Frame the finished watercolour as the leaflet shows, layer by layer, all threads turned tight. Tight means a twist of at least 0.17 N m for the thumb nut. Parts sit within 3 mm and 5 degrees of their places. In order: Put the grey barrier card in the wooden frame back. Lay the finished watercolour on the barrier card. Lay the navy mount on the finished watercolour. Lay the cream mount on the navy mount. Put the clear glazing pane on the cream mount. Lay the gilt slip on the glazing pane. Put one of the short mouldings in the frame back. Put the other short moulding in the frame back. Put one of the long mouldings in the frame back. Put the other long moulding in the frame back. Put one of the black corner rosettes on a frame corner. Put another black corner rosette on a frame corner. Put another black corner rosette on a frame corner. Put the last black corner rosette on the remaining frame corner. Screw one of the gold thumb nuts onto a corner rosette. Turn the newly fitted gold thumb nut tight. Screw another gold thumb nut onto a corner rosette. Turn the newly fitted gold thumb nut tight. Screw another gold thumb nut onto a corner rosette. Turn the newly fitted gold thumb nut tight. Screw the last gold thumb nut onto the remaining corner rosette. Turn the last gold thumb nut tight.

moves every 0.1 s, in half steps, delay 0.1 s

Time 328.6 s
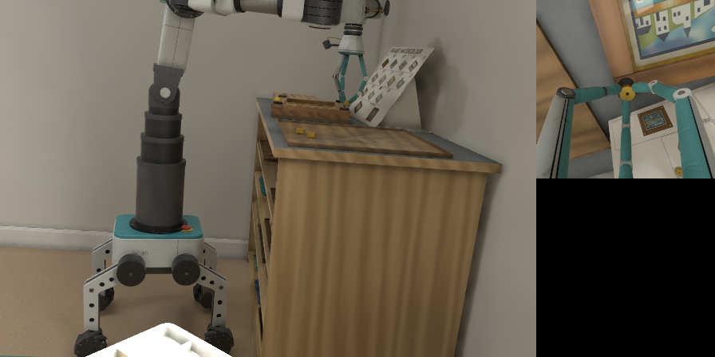C514 R568539686501600500576500565018t500487699i515509700m486509698e532474605

R499506501
R499508501t501507498i479491492m516495495
R499498501t501509497i478490491m518494494
Rt501509497
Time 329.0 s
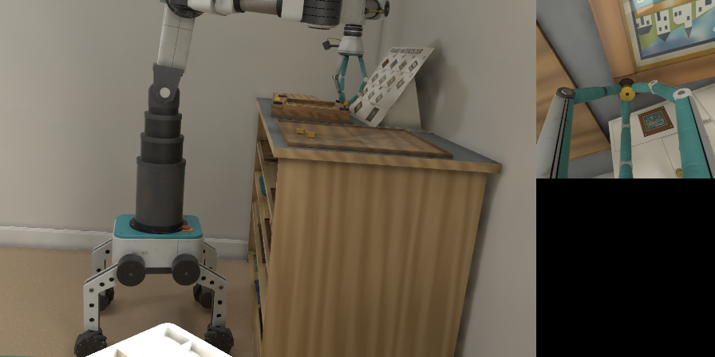C514 R568539686501600500576499565018t500487699i514509700m486508698e532475605

Rt501509497
Rt501508498
hold
hold
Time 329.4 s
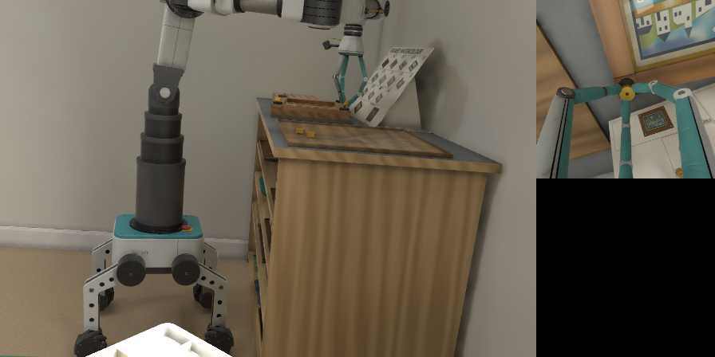C514 R568539686501600500576500565018t500487699i514509700m486508698e532475605

Rt501506498i480492492m515496495
R497496503t501506498
Rt501506498
Rt501506498
R497496500
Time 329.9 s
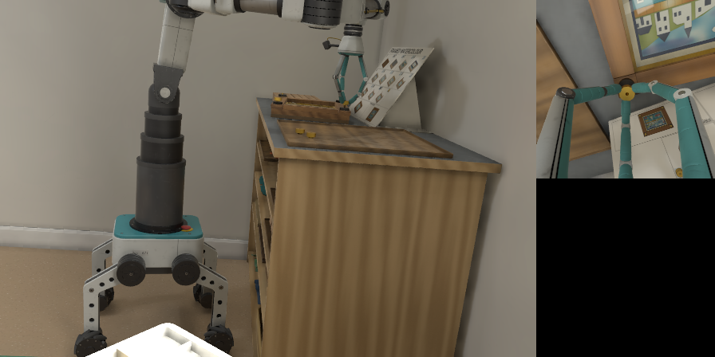C514 R568539686501600500576500565018t500486699i514509700m486508698e532475605

hold
hold
R497496503
hold
hold
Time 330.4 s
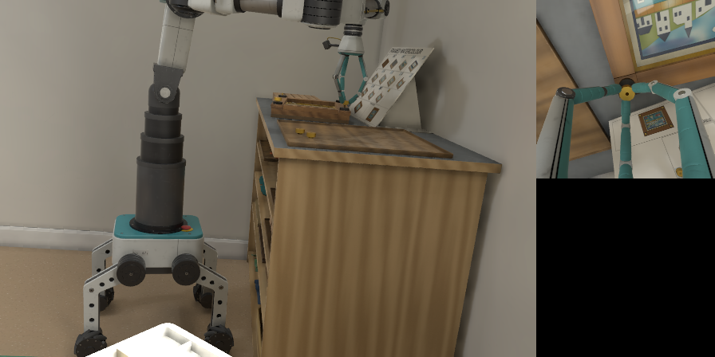C514 R568539686501600500576500565018t500486699i514509700m486508698e532474605

R497496503
hold
R497496503
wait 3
R499498501
R499500501
R499504501
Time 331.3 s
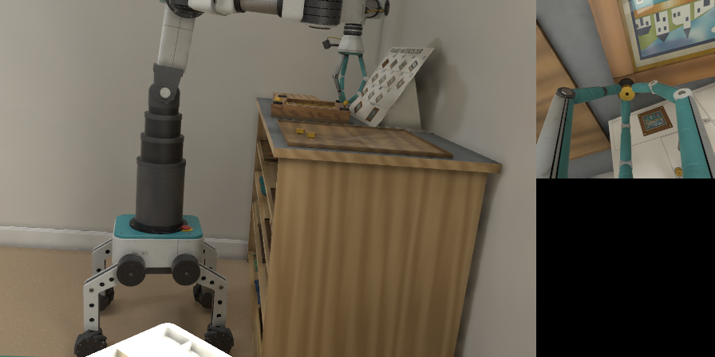C514 R568538686501600500576500565018t500486699i514509700m486508698e532474605

R499506501
R499506501
R499508501t501507498i479492492m516497495
R499512501t501508497i477491491m518496494
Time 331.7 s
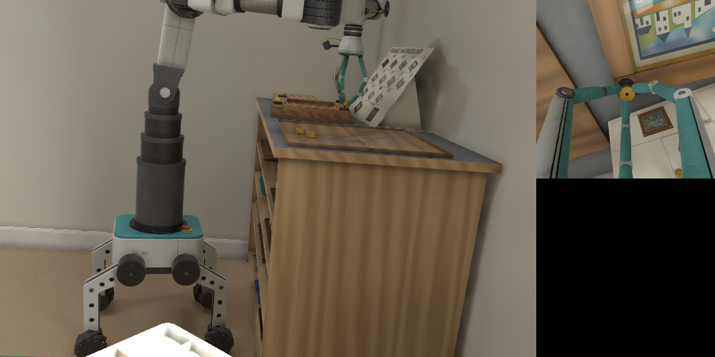C514 R568539686501600500576500565018t500486699i514509699m486508698e532475605

R499496501t501508498
R499496501t501508498m519496494
Rt501508498
hold
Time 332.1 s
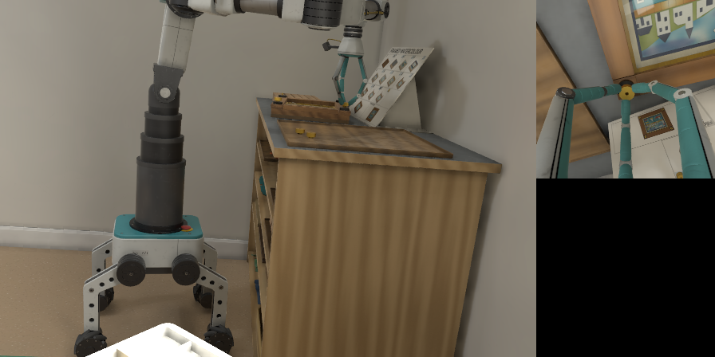C514 R568540686500600500576500565018t500486699i514509699m486508699e532475605

hold
hold
R499494501500500500500
R499492501
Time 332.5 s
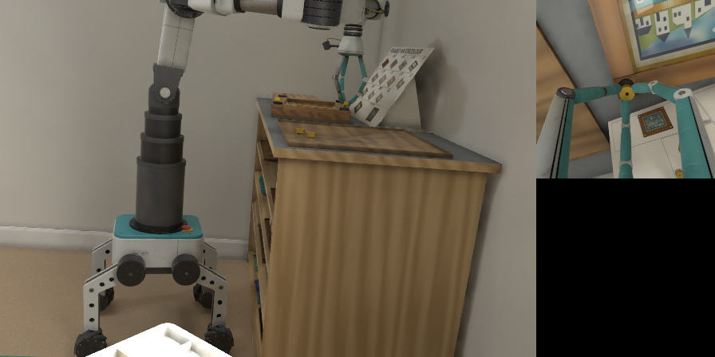C514 R568539686500600500576500565018t500486699i514509699m486508699e532475605

R499490501
R499490501
R497492500
hold
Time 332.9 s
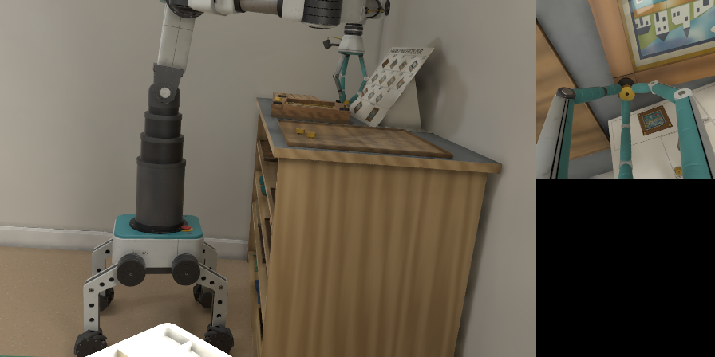C514 R568538686500600500576500565018t500486699i514509699m486509699e532474605

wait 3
R497498503
hold
R497500503
hold
hold
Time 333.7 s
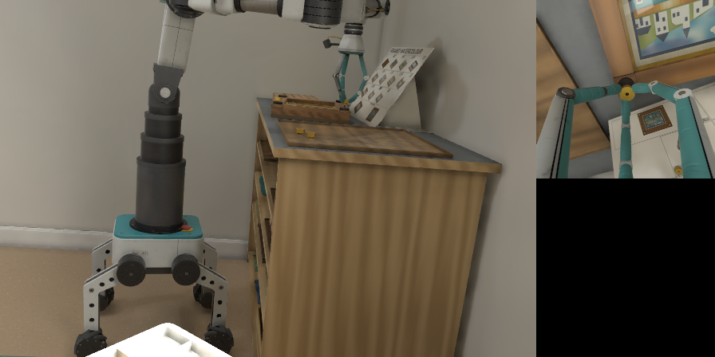C514 R568538686500600500576500565018t500486699i514509699m486509699e532474605

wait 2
R497498500
hold
R497502500
R497506500
R499510501
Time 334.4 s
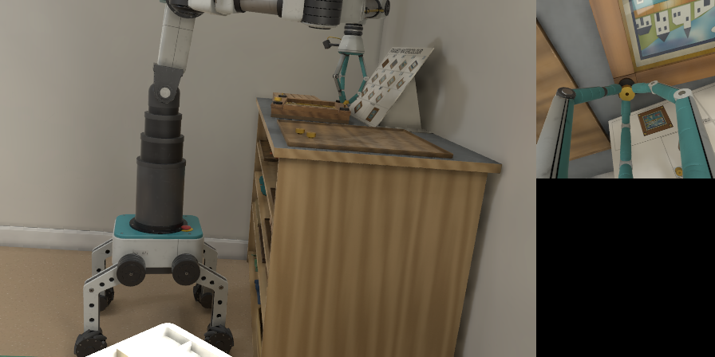C514 R568539686500600500576500565018t500486699i514509699m486509699e532474605

R499508501
R499510501
R499496501
R499496501
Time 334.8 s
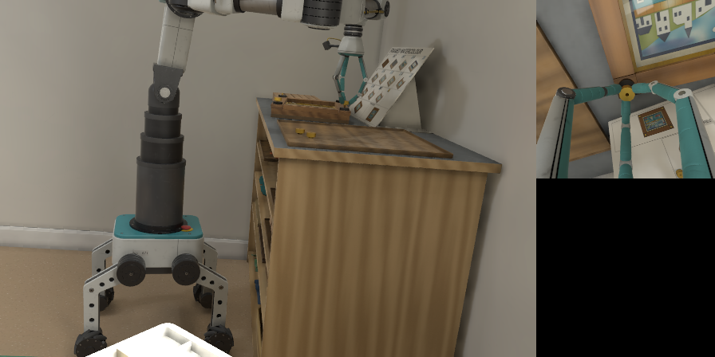C514 R568539686500600500576500565018t500487699i514509699m486508699e532475605

hold
hold
hold
hold
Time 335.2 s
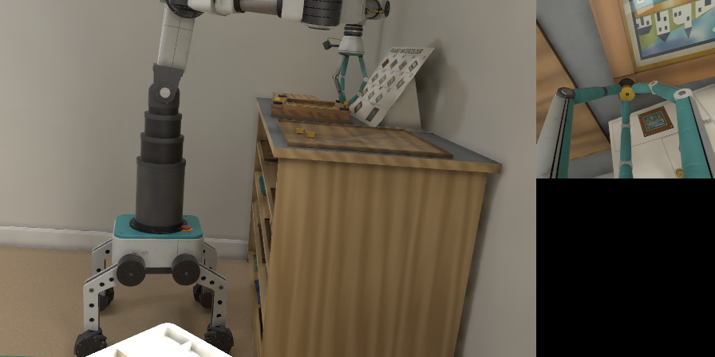C514 R568539686500600500576500565018t500486699i514509699m486509699e532475605

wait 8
R499500501
R499502501
R499506501
R499508501
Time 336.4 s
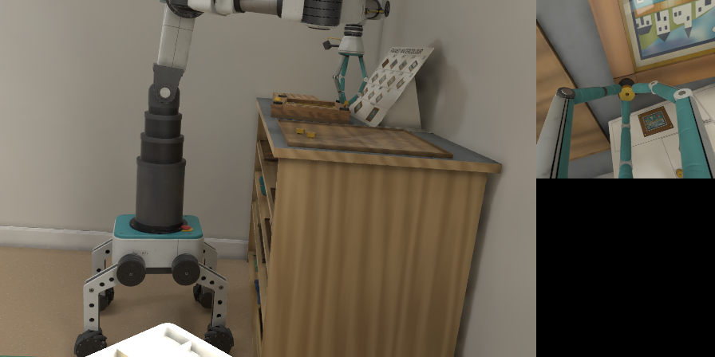C514 R568539686500600500576500565018t500486699i514509699m486508699e532475605

R499510501
R499498501
hold
hold
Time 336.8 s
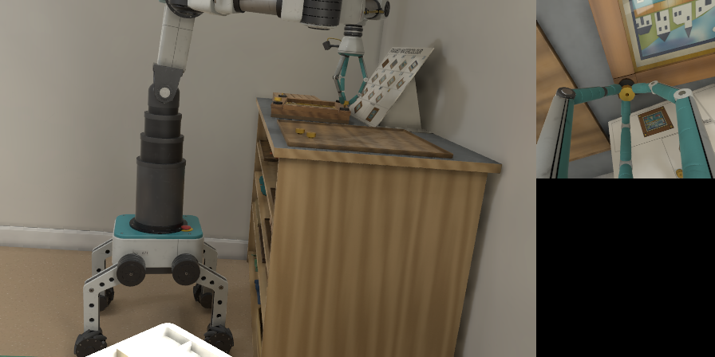C514 R568539686500600500576500565018t500486699i514509699m486509699e532475605

hold
hold
hold
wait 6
R497496503
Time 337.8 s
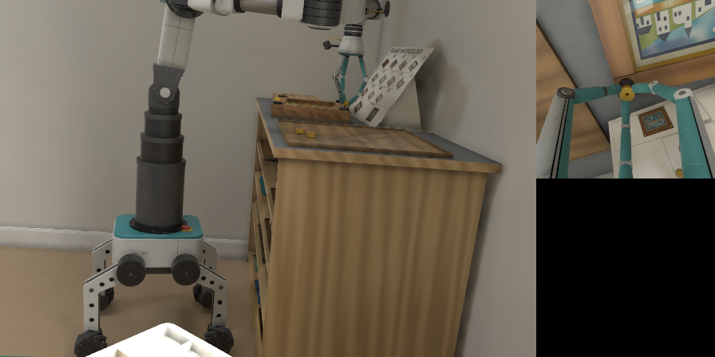C514 R568539686500600500576500565018t500486699i514509699m486509699e532475605

hold
R494494503
R494496503
R496498501
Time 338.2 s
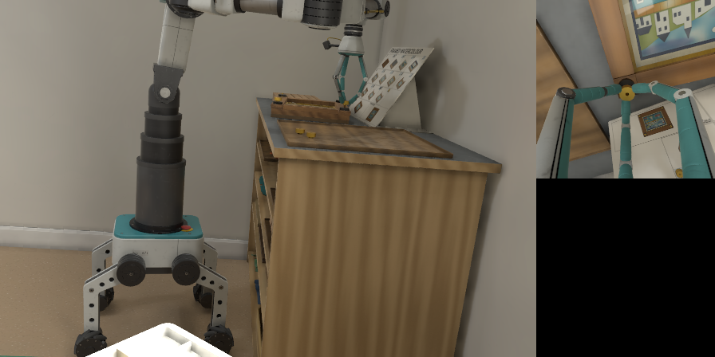C514 R568539686500600500576500565018t500486699i514509699m486509699e532475605

R497502503
R499504501
R497506503
R499508501
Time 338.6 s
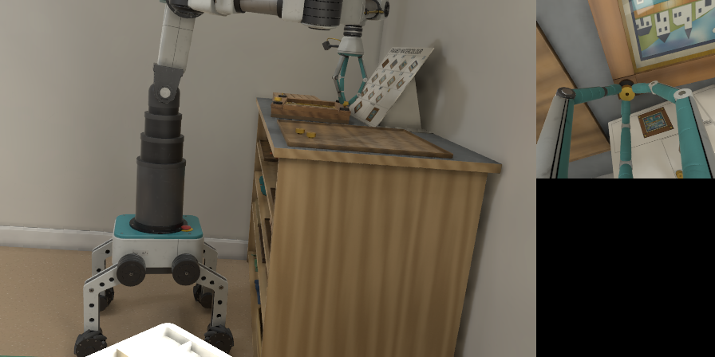C514 R568540686500600500576500565018t500486699i514509699m486509699e532475605

R497510500
R497512500
R499498501
R499496501
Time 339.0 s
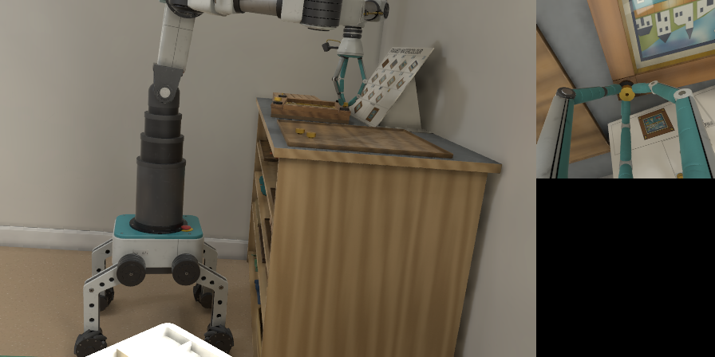C514 R568541686501600500576500565018t500486699i514509699m486508699e532476605

hold
hold
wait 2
R497498503500548500500
R497500503500596500500
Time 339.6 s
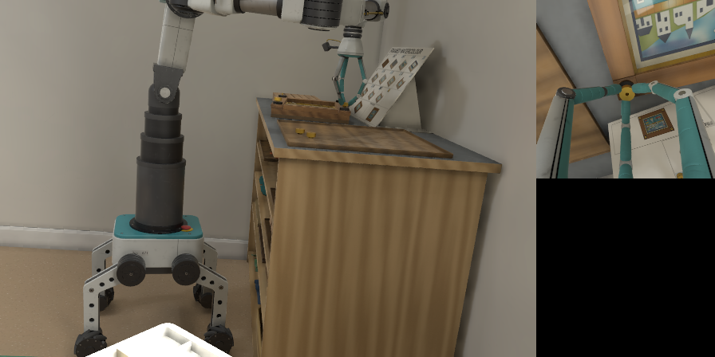C514 R568540686500600500576500565018t500486699i514509699m486508699e532475605

R497500503500636500500
R498500504500648500500
R498500504500650500500
R498500504500650500500
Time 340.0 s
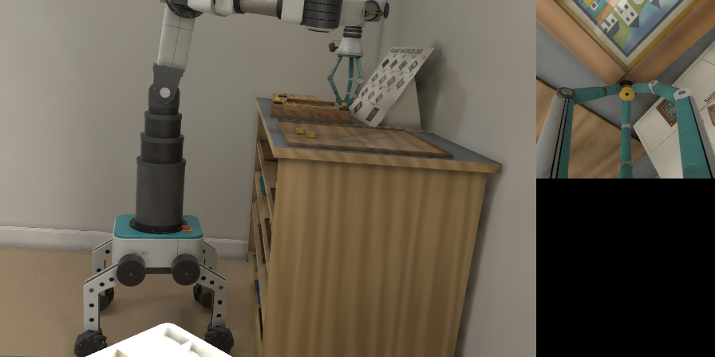C514 R567540686500600500600500507018t500486699i514509699m486509699e532476605

R498500504500650500500
R500500503499652499500
R500500503499652499500
R501500501499652499500
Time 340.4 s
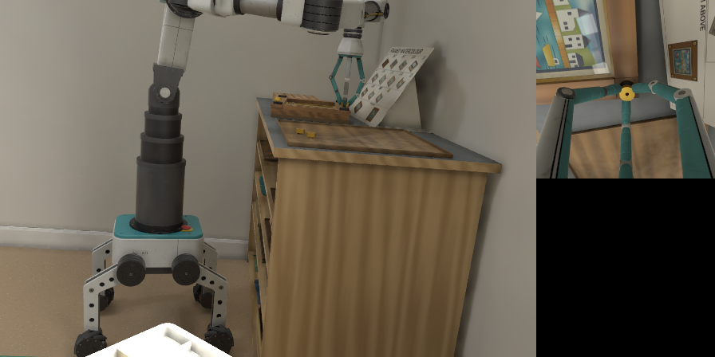C514 R568540687500600500569500428018t500486699i514509699m486509699e532478606

R501500501501652499500
R500500500501652499500e499504499
R500500500500650500500
R501500499500650500500
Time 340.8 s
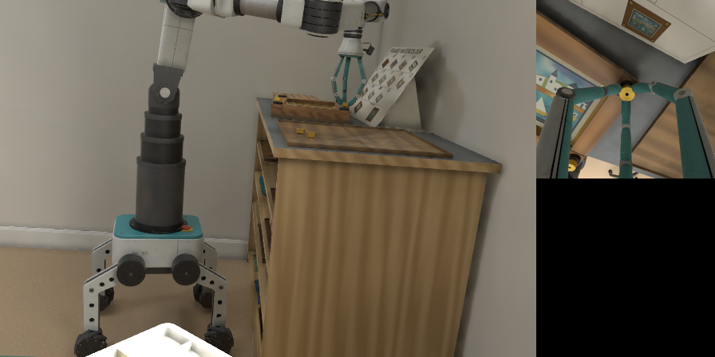C514 R568540687500600500488500401018t500486699i514509699m486509699e532479607

R501500499500650500500
R500500497500652500500
R499500499500652500500
R497500497500652500500
